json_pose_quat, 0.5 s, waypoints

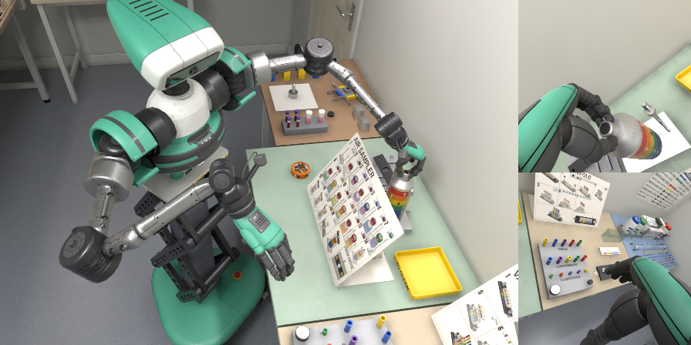R 474 -214 408, 0 0 -100, 100 0 0, 96, tips 15 -12 123, 21 106 124, 4 106 125, -13 107 122, -28 104 102. L 587 412 213, 0 0 -100, -75 -66 0, 17, tips 16 -28 124, 23 -61 125, 6 -59 125, -11 -43 55, -22 -42 50. Base. Camera 751 -634 1188, -40 56 -72, 80 60 2
{"right": {"position": [0.474, -0.214, 0.408], "rotation": [0.001, -0.707, -0.707, 0.001], "gripper": 0.096, "thumb": [0.015, -0.012, 0.123], "index": [0.021, 0.106, 0.124], "middle": [0.004, 0.106, 0.125], "ring": [-0.013, 0.107, 0.122], "little": [-0.028, 0.104, 0.102]}, "left": {"position": [0.587, 0.412, 0.213], "rotation": [0.002, 0.911, -0.413, -0.001], "gripper": 0.017, "thumb": [0.016, -0.028, 0.124], "index": [0.023, -0.061, 0.125], "middle": [0.006, -0.059, 0.125], "ring": [-0.011, -0.043, 0.055], "little": [-0.022, -0.042, 0.050]}, "base": [0.000, 0.000, 0.000]}

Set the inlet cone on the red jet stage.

{"right": {"position": [0.475, -0.213, 0.408]}, "left": {"position": [0.587, 0.414, 0.215], "rotation": [0.002, 0.911, -0.413, -0.002], "gripper": 0.020, "thumb": [0.015, -0.027, 0.124], "index": [0.024, -0.063, 0.125], "middle": [0.006, -0.061, 0.125], "ring": [-0.011, -0.044, 0.055]}}
